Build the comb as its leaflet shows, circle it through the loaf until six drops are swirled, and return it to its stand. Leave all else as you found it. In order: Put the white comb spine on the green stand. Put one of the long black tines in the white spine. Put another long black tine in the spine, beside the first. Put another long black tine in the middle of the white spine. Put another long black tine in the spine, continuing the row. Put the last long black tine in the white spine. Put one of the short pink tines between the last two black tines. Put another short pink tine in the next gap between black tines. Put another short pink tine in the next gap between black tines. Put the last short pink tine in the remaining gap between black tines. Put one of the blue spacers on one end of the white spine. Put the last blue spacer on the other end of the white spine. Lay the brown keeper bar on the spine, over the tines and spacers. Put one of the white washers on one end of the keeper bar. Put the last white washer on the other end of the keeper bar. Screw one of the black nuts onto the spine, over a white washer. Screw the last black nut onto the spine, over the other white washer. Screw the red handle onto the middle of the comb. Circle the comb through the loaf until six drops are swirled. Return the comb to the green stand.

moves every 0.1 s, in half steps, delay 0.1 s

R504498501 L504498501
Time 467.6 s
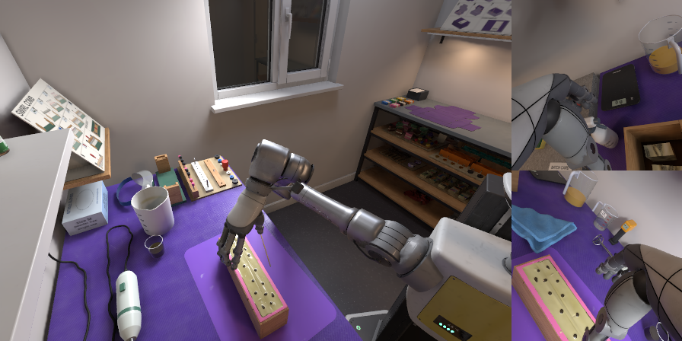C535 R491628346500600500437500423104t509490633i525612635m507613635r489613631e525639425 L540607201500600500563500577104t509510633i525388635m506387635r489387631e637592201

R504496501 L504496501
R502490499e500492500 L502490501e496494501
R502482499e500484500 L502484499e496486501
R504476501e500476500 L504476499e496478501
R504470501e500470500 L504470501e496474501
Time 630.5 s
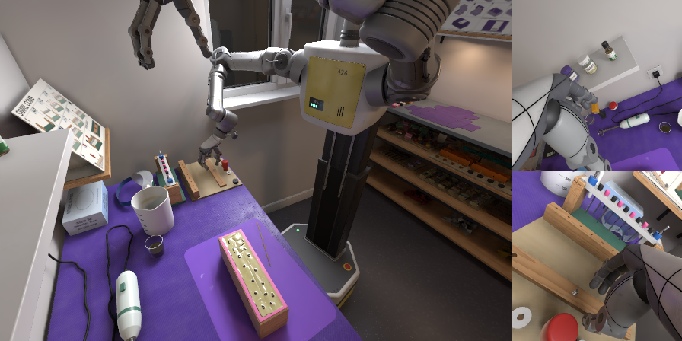C535 R444663490500600500411500454038t514524634i525578635m507578635r489544571e459562574 L460520373500600500575500566104t509510633i525388635m506387635r489387631e556505357

R503514499
R503508499
hold
hold
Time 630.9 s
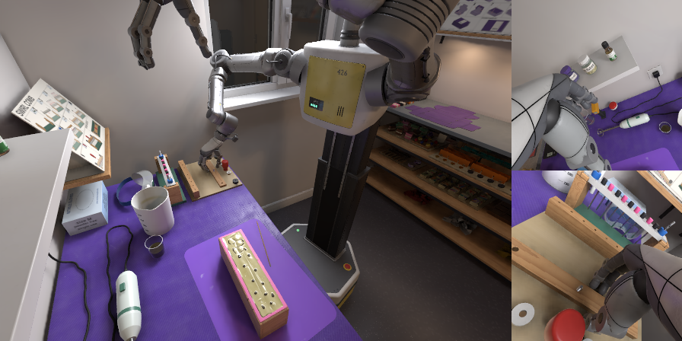C535 R444665490500600500411500454038t514524634i525578635m507578635r489544571e459564574 L460520373500600500575500566104t509510633i525388635m506387635r489387631e556505357

R503496499t500501500i500499500m500498500
Rt501505500i500495500m500495500
Rt501508500i500492500m500492500
Rt501504500i500496500m500495500
Rt500498500m500498500
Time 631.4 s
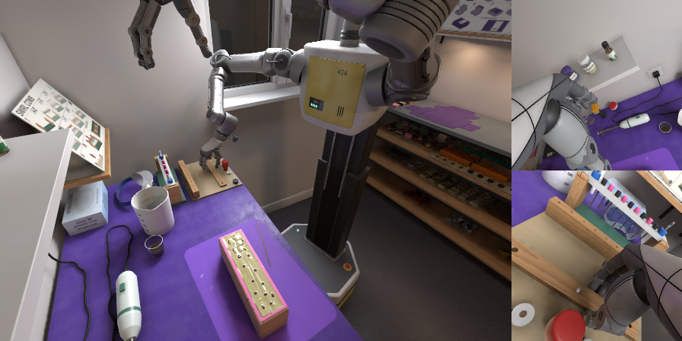C535 R444665490500600500411500454028t515528634i525572635m507572635r489544571e459564574 L460520373500600500575500566104t509510633i525388635m506387635r489387631e556505357

Rt501511498i499495499m500495498r500500499
Rt502523493i499490497m499490496r500500497
Rt503531489i498486495m499487494r500500497
R503494499t503529489r500500497
R503478499t503529489i498484495m499485494r500500497
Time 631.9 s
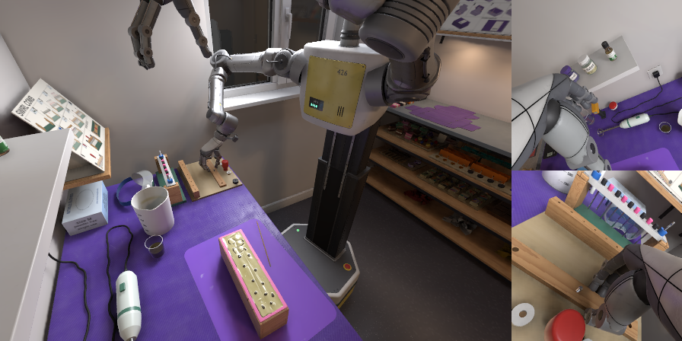C535 R444665490500600500411500454024t515531634i525571635m507571635r489544568e459564574 L460520373500600500575500566104t509510633i525388635m506387635r489387631e556505357

R503456499t503529490r500500497
R503432499t502529490r500500497
R501414498t502529489r500501497
R492404493t502529489i499485496m500486495r500501497
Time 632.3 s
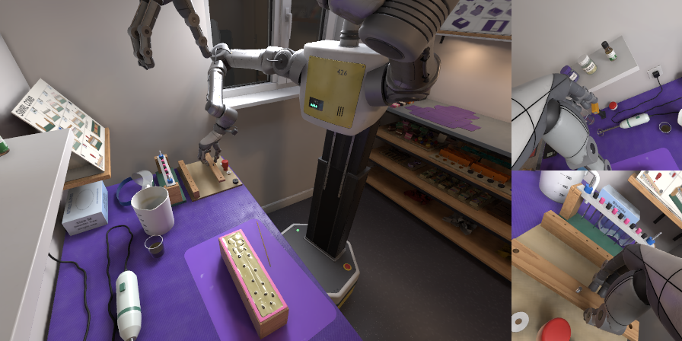C535 R444652490500600500411500454024t515530634i525571635m506570635r489544564e459553575 L460520373500600500575500566104t509510633i525388635m506387635r489387631e556505357

R476404486t502529490i499486496m500487495r500501497
R452418475t502528490r500501498
R433436464t502527490r500501499
R419456457498502499500t502526491i498487496m499488495r500502499
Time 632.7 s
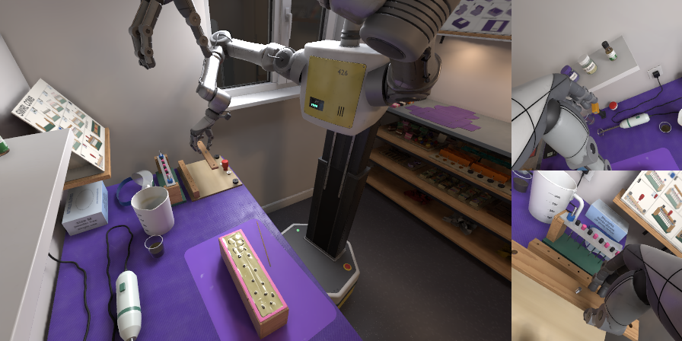C535 R434634485500600500411500454024t515530634i526571635m507571635r489545561e459543574 L461520373500600500575500566104t509510633i525388635m506387635r489387631e556505357

R411472454t501525491i498488496e474522469
R409480453t501525492m500488496e468528459
R409480453t501525492m500489496
R412480453t501525492
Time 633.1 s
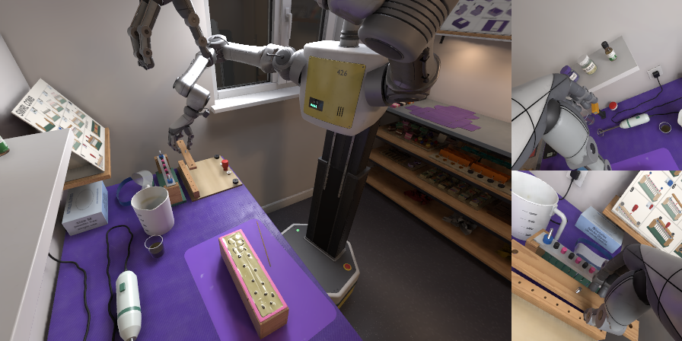C535 R414630475501600500411501455024t515530634i525570635m507571635r489547560e453548567 L460520373500600500575500566104t509510633i525388635m506387635r489387631e556505357

R417482456499502502500t501525492
R436494466t501525492
R457504478t501525492
R480504491t501525491
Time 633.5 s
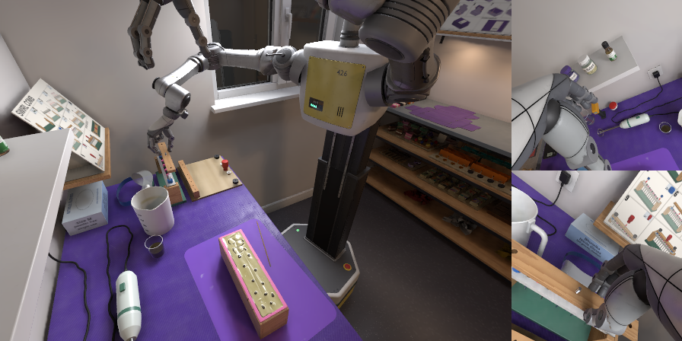C535 R398628467501600500411501455024t515530634i525570635m507571635r489547560e448554559 L460520373500600500575500566104t509510633i525388635m506387635r489387631e556505357

Rt501526491
Rt501526491m499488496
Rt501527490i499487496m499488495
R503498499498500499500t501527490
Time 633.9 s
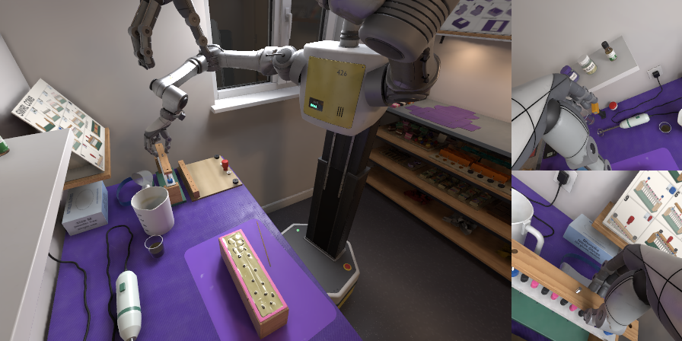C535 R398629467501600500411500455024t515530634i525571635m507571635r489547560e448554559 L461520373500600500575500566104t509510633i525388635m506387635r489387631e556505357

R497502498501500494500t501527490
R495504497504498489500t501527490
R499506497t501527490
R503508499t501527490
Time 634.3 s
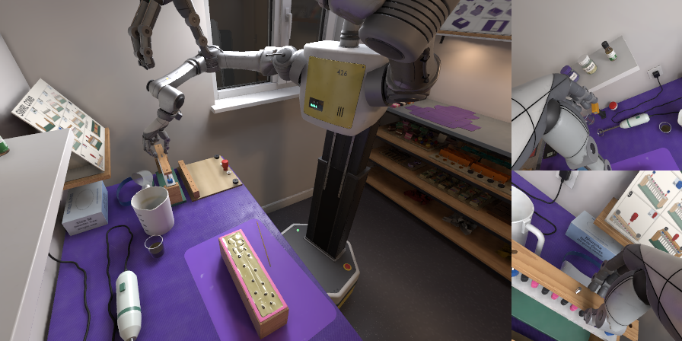C535 R397630466506600501411506454024t515530634i526570635m507571635r489547560e447555557 L460520373500600500575500566104t509510633i525388635m506387635r489387631e556505357

R504510500500500500500t501527490
R504510500t501527490
R504508500t501527490
R504508500t501527490
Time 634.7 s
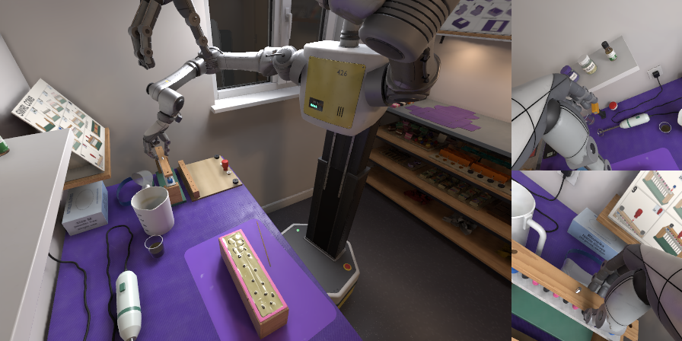C535 R397633467506600501411506454024t515530634i526570635m507571635r489547560e447557556 L460520373500600500575500566104t509510633i525388635m506387635r489387631e556505357

Rt501527490
Rt501527490
Rt501527490
Rt501527490
R503498499t501527490
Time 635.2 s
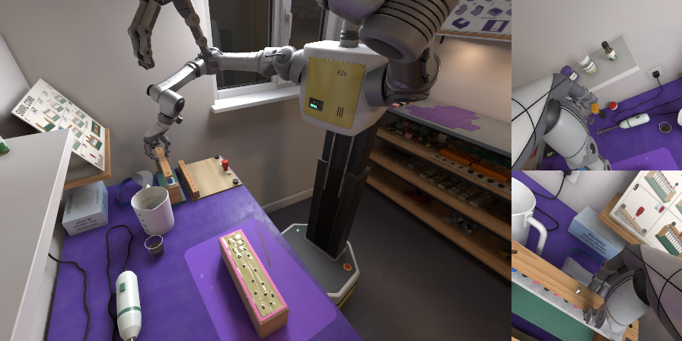C535 R397633467506600501411506455024t515530634i526570635m507571635r489547560e447557556 L460520373500600500575500566104t509510633i525388635m506387635r489387631e556505357

R503508499t501527490
R503516499t501527490
R504520500t501527490
R504518500t500519494i499491497m500491497
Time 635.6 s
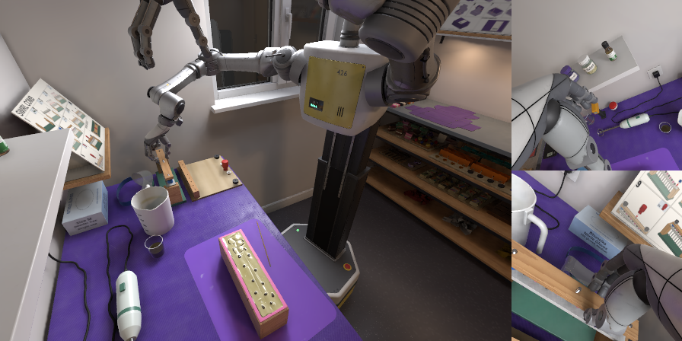C535 R397637466506600501411506454024t515530634i526570635m507571635r489547560e447559556 L460520373500600500575500566104t509510633i525388635m506387635r489387631e556505357

R504510500t500506498i500497499m500497499
Rt500499500i500501500m500501500
hold
Ri500501500m500501500
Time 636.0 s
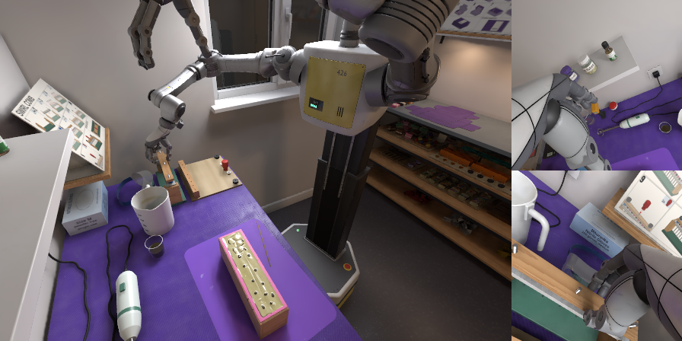C535 R397638466506600501411506455028t515528634i526572635m507572635r489547560e447560556 L460520373500600500575500566104t509510633i525388635m506387635r489387631e556505357

Rt500500499i500501500m500501500
R502494501t500498500i500503500m500503500
R502478501i500502500m500502500
R503462499r500499502
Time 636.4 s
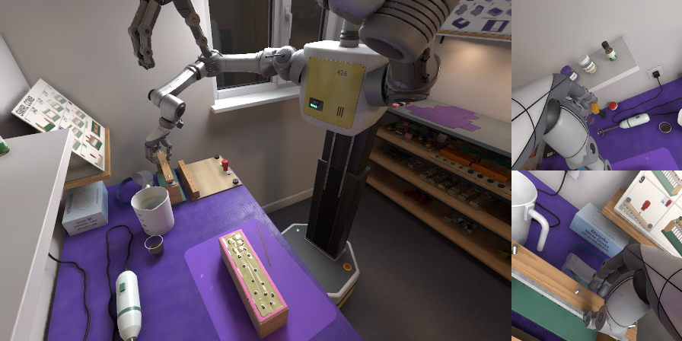C535 R397637467506600501411506455032t515527634i526574635m507575635r489547560e447559556 L460520373500600500575500566104t509510633i525388635m506387635r489387631e556505357

R505458498r500497506
R504462500r500497507
R503478499r500498507
R503492499r500499505
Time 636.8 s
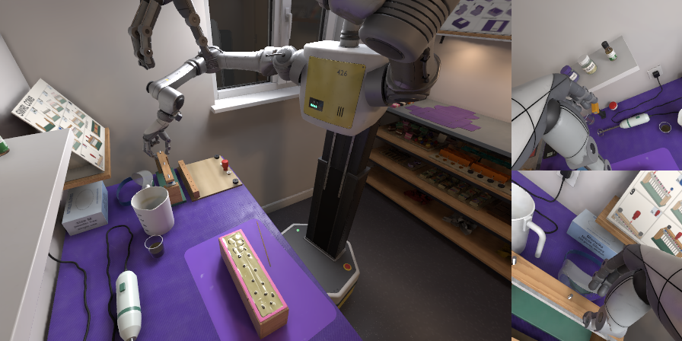C535 R397630467506600501411506455032t515526634i526575635m507575635r489544568e447555557 L461520373500600500575500566104t509510633i525388635m506387635r489387631e556505357

Rr500500503
Rm500501500
Ri500501500r500500501
Rt499496502i499507502m499495497
Rt497484503i496519503m498481484
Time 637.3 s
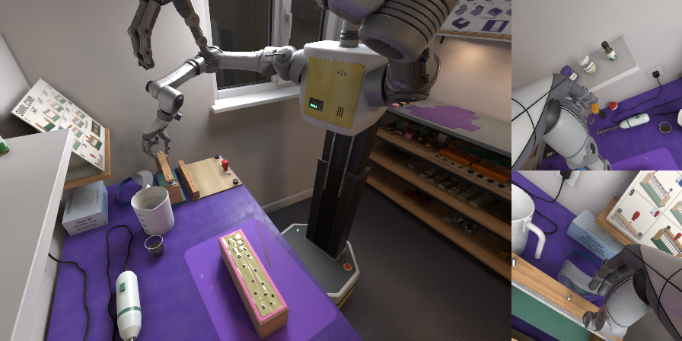C535 R397630467506600501411506455033t515526634i526575635m507575635r489543571e447555557 L460520373500600500575500566104t509510633i525388635m506387635r489387631e556505357

Rt496473501i496529501m499475466
Rt496471497i493527497m501481457
Rt497481496i493517496m501492466
Rm501497485
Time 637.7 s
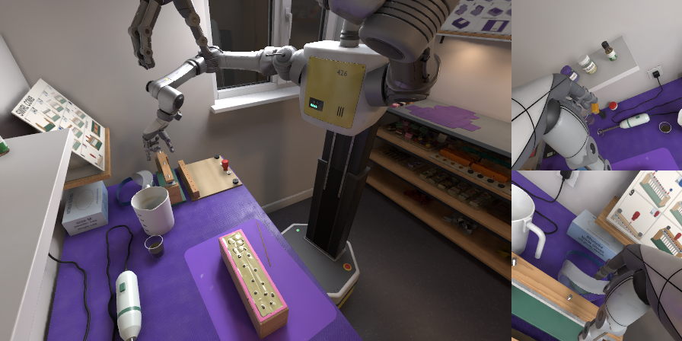C535 R397630467506600501411506455066t510496635i519607636m506548592r489543571e447555557 L460520373500600500575500566104t509510633i525388635m506387635r489387631e556505357

Rm500499494
Ri500501500m500500497
R510496503500502500500t501505501i501498501m500501497
R529496514500508500500t501508501i500494501
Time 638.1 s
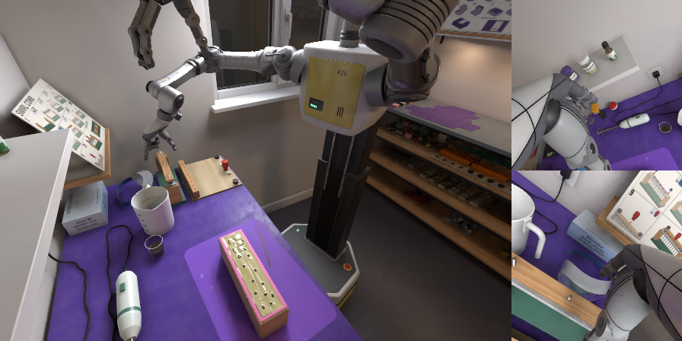C535 R397630467506600501411506455072t509491633i516612634m506547581r489543571e447555557 L460520373500600500575500566104t509510633i525388635m506387635r489387631e556505357

R552498529502514501500t502511501i500491501
R572504543503520504500t502510500i500490500
R584510547503524504500t502510500
R587520549503526502500t502510500i500498498
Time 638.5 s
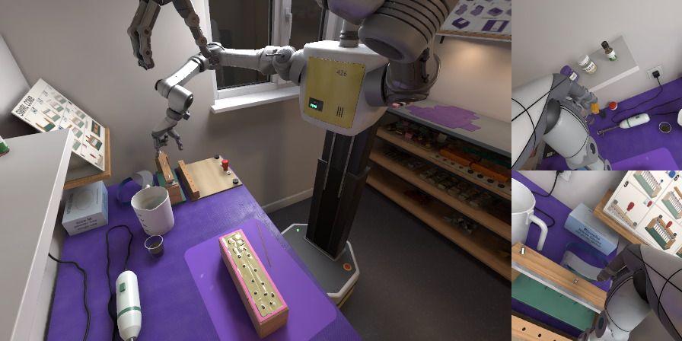C535 R409631474505600501406505466053t511504634i516598637m507547580r489543571e451551564 L460520373500600500575500566104t509510633i525388635m506387635r489387631e556505357

R585528548505526503500t502510500i500496499
R582534546505524503500t502511500i500493500
R582536546503524502500t502510500i500490500
R584538547503524502500t502509500i500490500
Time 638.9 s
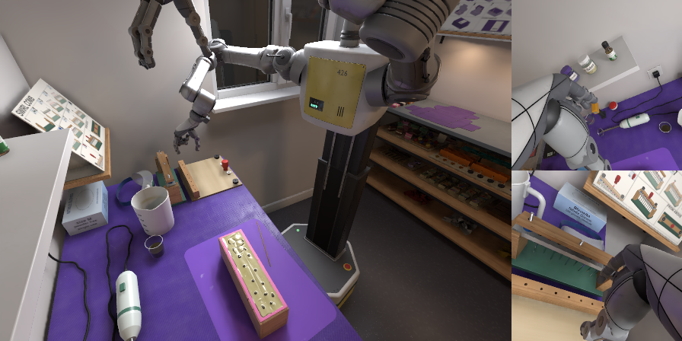C535 R426637484502600502401503484037t513517634i517592636m507547580r489543571e454551568 L460520373500600500575500566104t509510633i525388635m506387635r489387631e556505357

R584538547505524503500t501508500i500489500
R584540547505524503500t501506500i500490500
R580542545503522502500t499495500i500496500
R575552542504520500500t500505499i501491499m500500499r500500499
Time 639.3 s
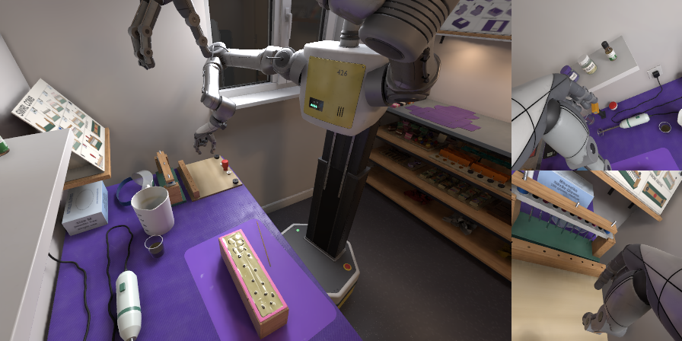C535 R443646494501600503400501502021t515526634i517579636m507547580r489543571e455558570 L460520373500600500575500566104t509510633i525388635m506387635r489387631e556505357

R566560537504516500500t500499500i500498500m500499500r500501500
R548558525t500503500i499497500m500500501r500500501
R532548513502504501500t500508498i500492498m500500499r500500499
R517526507t501519495i502480494m500500497r500500497
